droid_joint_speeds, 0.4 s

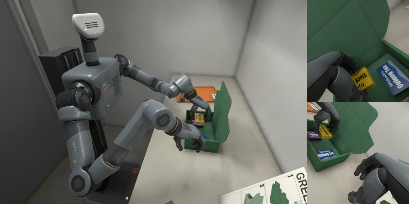R joints 17 40 -3 132 46 -92 14, 528 -225 1005, 8 3 -100, 91 40 8, 40, tips 17 19 124, 26 75 124, 6 75 124, -15 75 121. L joints 46 28 -45 109 23 -96 60, 590 29 954, -1 1 -100, -100 1 1, 45, tips 17 -17 124, 26 -79 125, 6 -80 125, -16 -80 121. Torso joints 621. Base. Camera 493 -674 1483, -18 83 -53, 98 20 -3

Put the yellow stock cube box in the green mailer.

[-0.01, 0.00, 0.01, 0.00, 0.01, 0.00, -0.01, 0.58, 0.000, 0.000, 0.000, 0.000, 0.000, 0.000, 0.000, 0.000, 0.000, 0.000, 0.000, 0.000, -0.21, -0.03, -0.20, -0.16, -0.24, 0.32, 0.08, 0.68, 0.000, 0.000, 0.000, 0.000, 0.000, 0.000, 0.000, 0.000, 0.000, 0.000, 0.000, 0.000, 0.000, 0.000, 0.000, 0.000]
